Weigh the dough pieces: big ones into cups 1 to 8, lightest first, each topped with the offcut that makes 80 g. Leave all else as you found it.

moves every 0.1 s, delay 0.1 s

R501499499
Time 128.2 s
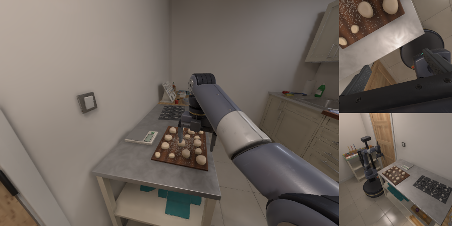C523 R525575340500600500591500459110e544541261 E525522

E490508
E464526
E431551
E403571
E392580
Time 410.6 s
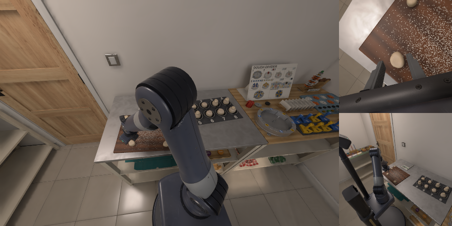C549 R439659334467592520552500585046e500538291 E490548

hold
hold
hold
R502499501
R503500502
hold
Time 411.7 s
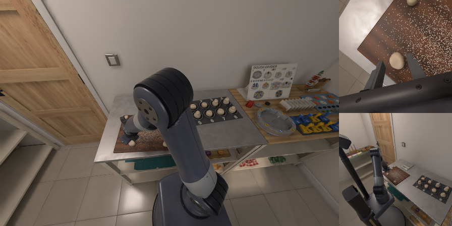C549 R439663335467592520552500585045e499539292 E490548

R501524500500500500497
R501520500
R501514500500500501497
R501507500
R501502500500500500497
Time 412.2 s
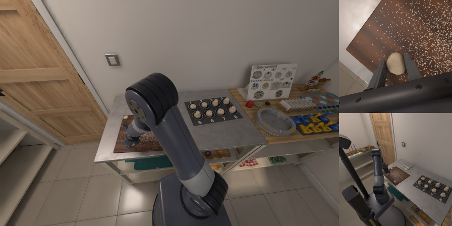C549 R439673335466592520552500585037e492545297 E490548

R501499499
R501499499500500500497
hold
R501499500500500500497
R501499500500500500497
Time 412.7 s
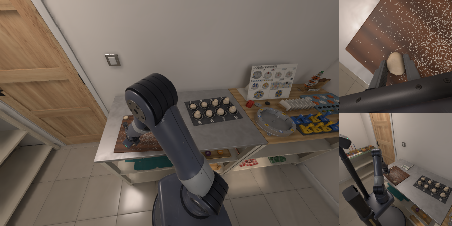C549 R439673335467592520552500585033e491545298 E490548

R501499500500500500497
hold
hold
R502486501
R502472505
R504464517
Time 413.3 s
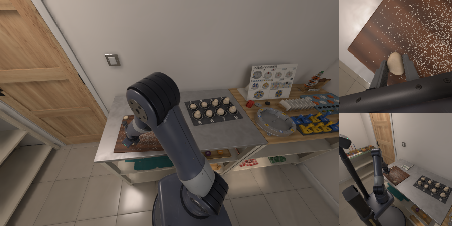C549 R439669335467592520552500585031e493544297 E490548

R506466530
R509474542
R510485549
R510494552
R510498553
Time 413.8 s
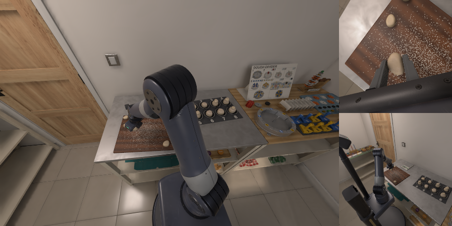C549 R442656356467592520552500585031e502541299 E490548

R511499553
R511499553
R511499552
R510499552
R510499553501499500500
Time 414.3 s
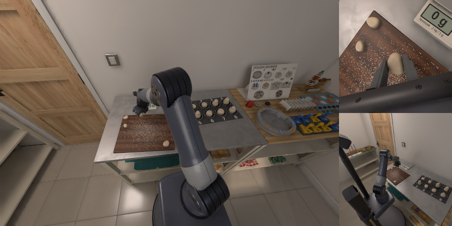C549 R447656385467592520552500586031e502549314 E490548

R510499552
R510499551
R510499551
R510500552
R511501552
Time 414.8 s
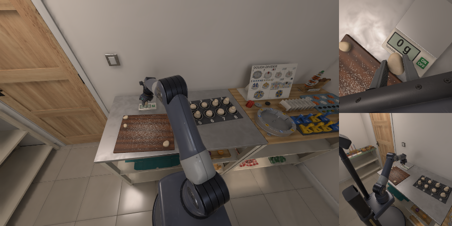C549 R452656414467592520551500586031e503564331 E490548

R510505549
R508509544
R506514531
R504516518
R502509508
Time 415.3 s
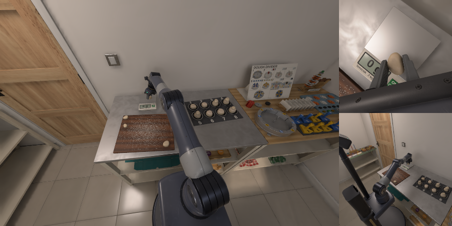C549 R455662436467592519551500586031e504591346 E490548

R501502502
hold
hold
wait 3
R500498498
hold
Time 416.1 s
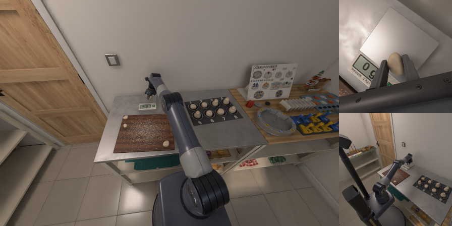C549 R455664437466592520551500586031e504595347 E490548

hold
hold
R501504499
R501510499
R501511499
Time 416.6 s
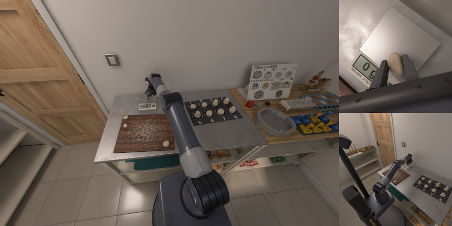C549 R455665437466592520551500586031e504595347 E490548

R501507499
R501504499
R500502499500500500514
hold
R501499499
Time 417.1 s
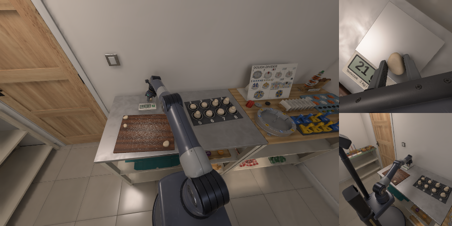C549 R455669437466592520551500586040e504597348 E490548

hold
hold
hold
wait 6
R501499499500500500497
hold
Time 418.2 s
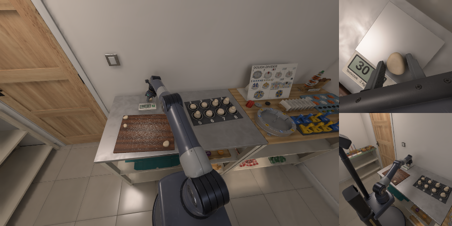C549 R455669437466592520551500586045e504597348 E490548

hold
R501499499500500500497
hold
R501499500500500500497
hold
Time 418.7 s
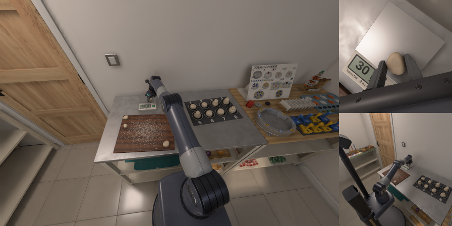C549 R455669437467592520551500586036e504597348 E490548

R501499499500500501497
hold
R501499499500500500497
hold
R500499499500500500497
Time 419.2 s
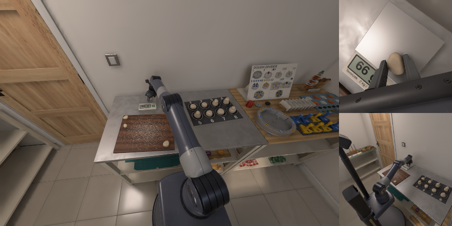C549 R455669437466592520551500586033e504597348 E490548

hold
hold
hold
hold
hold
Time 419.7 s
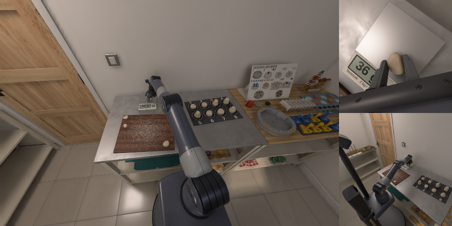C549 R455669437466592520551500586032e504598348 E490548

hold
hold
hold
R504486498
R511473497500501500500
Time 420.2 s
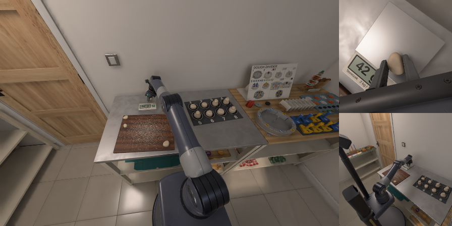C549 R455669437466592520551500586032e504597348 E490548

R526469495500503500500
R541474493500506500500
R548482493500512500500
R547491493500517500500
R546498493500519500500
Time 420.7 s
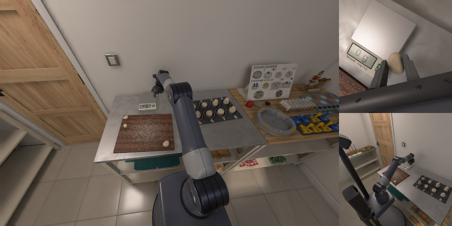C549 R473656435469592524562500578032e512579343 E490548

R545499493500519500500
R545499493500519500500
R545499493500519500500
R545499493500519500500
R545499493500519499500
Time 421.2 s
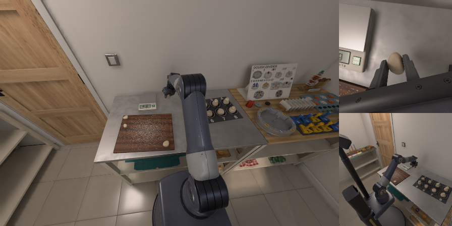C549 R498656432480592534586501551032e522565337 E490548

R545499493500519499500
R545499493500519500500
R545499493500519500500
R545499492500519500500
R545499492500519500500
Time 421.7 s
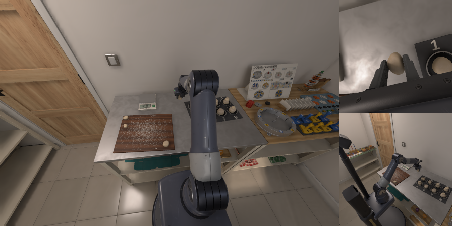C549 R522656428493592539599500517032e530559333 E490548

R546501492500519500500
R548505491500515499500
R546508491500510499500
R535513493500505500500
R521516496
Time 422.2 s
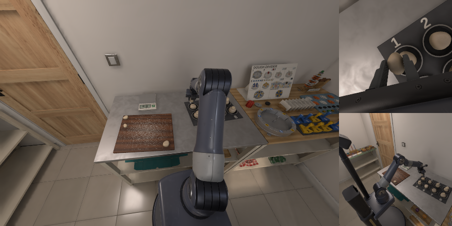C549 R548660424504592539599500489032e540558332 E490548

R510511497
hold
R500499499
hold
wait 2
R500506498
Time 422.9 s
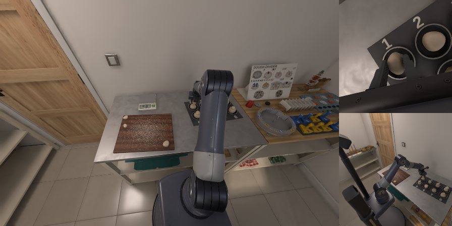C549 R551663424504592539599500489032e542559333 E490548

R500514497
R500515497
R501512499
R501507499
R500502499500500500511
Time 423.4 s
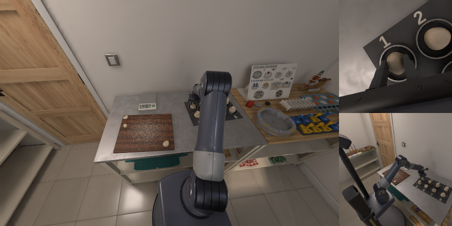C549 R551669423504592539599500489032e542562335 E490548

hold
hold
hold
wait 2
R498486499
R492473498500500500496
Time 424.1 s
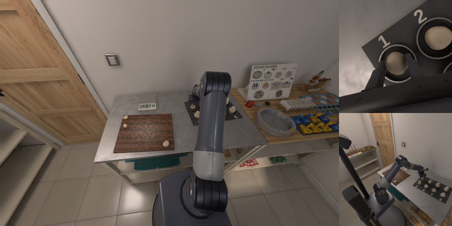C549 R551670423504592539599500489043e542562335 E490548

R476469494500496500500
R461475490500491500500
R456483489500486500500
R457490490500483500500
R461495491500481500500
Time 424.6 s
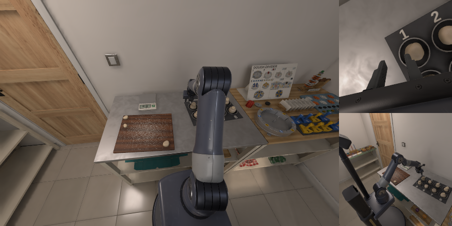C549 R536657420499592539600500502039e536554328 E490548

R463497491500481500500
R464499491500481501500
R464499491500481501500
R464499491500481500500
R464499491500482500500
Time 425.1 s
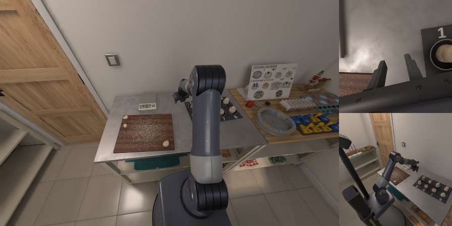C549 R515656415486592537593500537039e529552326 E490548

R464499490500482500500
R465499490500481500500
R465499490500481501500
R464500490500481501500
R464500490500481500500
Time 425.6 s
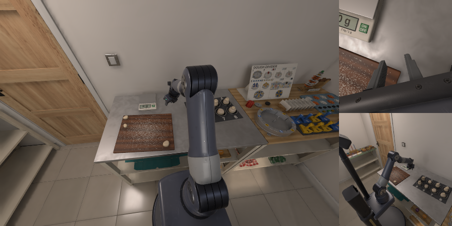C549 R496656410474592529575500567039e523552326 E490548

R465499490500481500500
R466499490499482501500
R466499490500482501500
R465499490500481500500
R465499490500481500500
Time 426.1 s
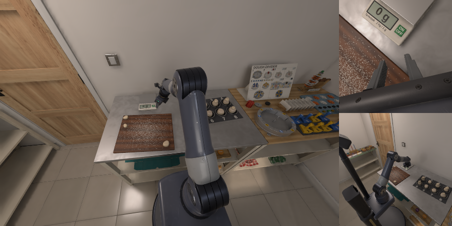C549 R476656405465592518547500588039e516555327 E490548

R466499490500482500500
R466499490500482500500
R466498490500482501500
R466499490500481501500
R467499490500481500500
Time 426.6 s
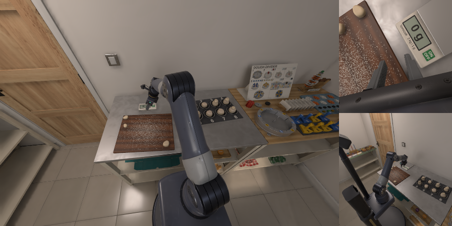C549 R457656400461592505513500599039e508560329 E490548

R467499489500482500500
R467499489500482501500
R467499490500481501500
R466500490500481500500
R464500489500482500500
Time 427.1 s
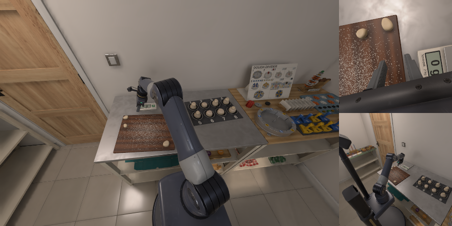C549 R438656394462592491477500597039e498568331 E490548

R461502488500485500500
R460504489500488501500
R467507491500492501500
R478508494
R489505496500499500500
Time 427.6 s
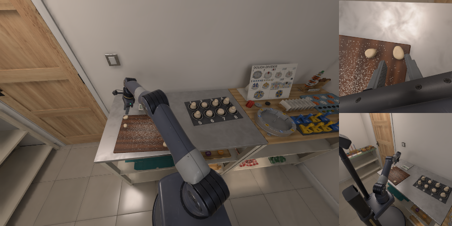C549 R418658389466592481452500588039e486583333 E490548

hold
hold
hold
hold
hold
R502499500
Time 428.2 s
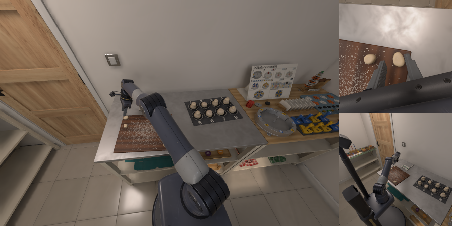C549 R414660388466592481451500587039e484586333 E490548

hold
hold
hold
R499508499
R497518499500500500497
R498524499
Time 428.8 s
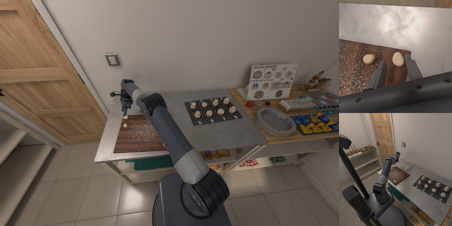C549 R414661388466592481451500587039e484587333 E490548

R500524499500500501497
R501520499
R502514499501500500497
R501507499
R501502499500500500497
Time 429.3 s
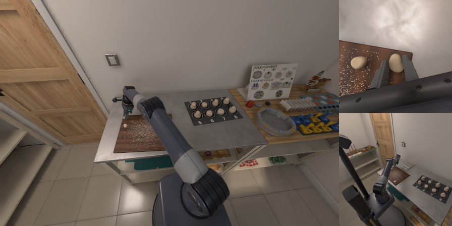C549 R414673388466592481451500587030e482593335 E490548

hold
R501499499500500500497
hold
R501499499500500500497
hold
hold
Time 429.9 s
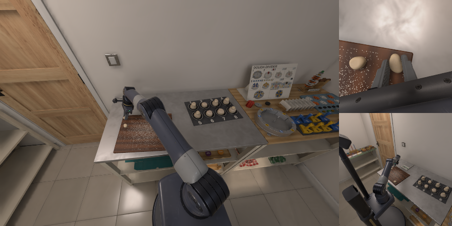C549 R413674388466592481451500587026e482593335 E490548

hold
R502486501
R505472503500501500500
R512463512500505500500
R519464520500509500500
R522474523500513500500
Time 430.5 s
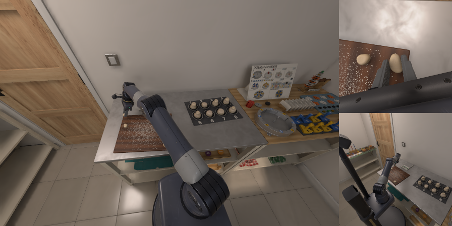C549 R416664391465592482454500589025e484589335 E490548

R522484524500517500500
R521492524500519500500
R522496524501519500500
R522498525501519500500
R523498525500519500500
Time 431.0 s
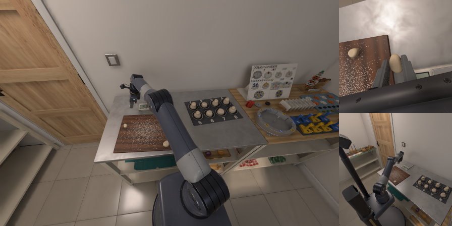C549 R427656404462592494484500599025e492583337 E490548

R523499525500518500500
R523499525501518500500
R523499525501519500500
R523499525500519500500
R523500525500519500500
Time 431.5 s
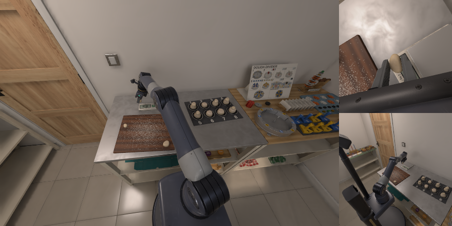C549 R439656418462592508519500598025e498583340 E490548

R524502525500518500500
R526505527501516500500
R527510528501513500500
R520515521500507500500
R514518513
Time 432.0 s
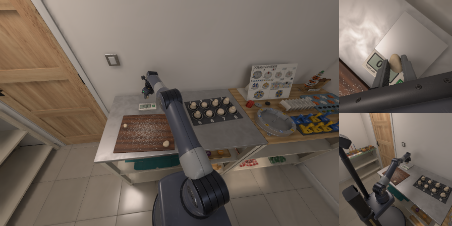C549 R452659434466592519549500587025e503590345 E490548

R506512505
hold
hold
hold
R501504499
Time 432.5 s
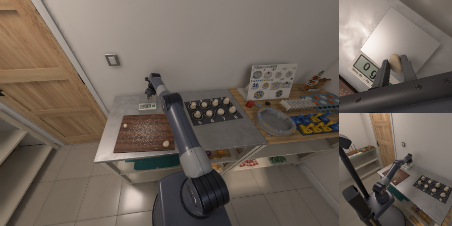C549 R455664437467592519551500586025e504596347 E490548

R501509499
R501510499
R501507499
R501504499
R501502499500501501513
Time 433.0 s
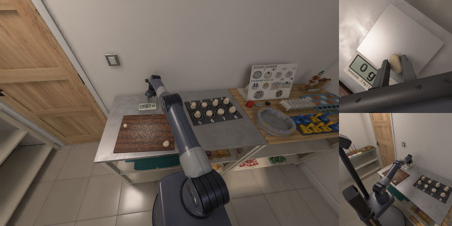C549 R455668437467592519550500586025e504598348 E490548

hold
R501499499500500500500
hold
hold
hold
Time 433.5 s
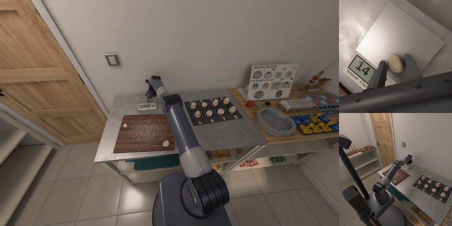C549 R455669437466592519551500586038e504598348 E490548

hold
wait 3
R501500500500500500497
hold
R501500499501500500497
hold
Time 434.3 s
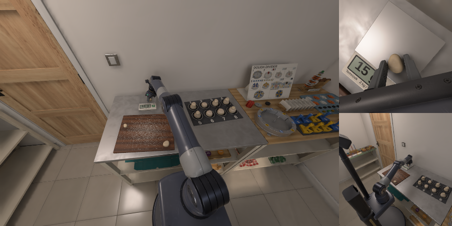C549 R455669437466592519551500586032e504599348 E490548

R501499499500500500497
hold
R501499499500500500497
hold
R500499499500500500497
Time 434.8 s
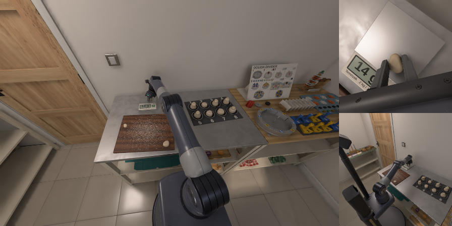C549 R455669437467592520551500586028e504598348 E490548

hold
R501499499500500500497
hold
hold
hold
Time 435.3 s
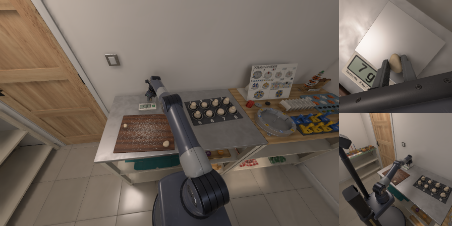C549 R455669437467592520551500586025e504598348 E490548

hold
R504485498
R510472496
R525467492500502501500
R540474488500505500500
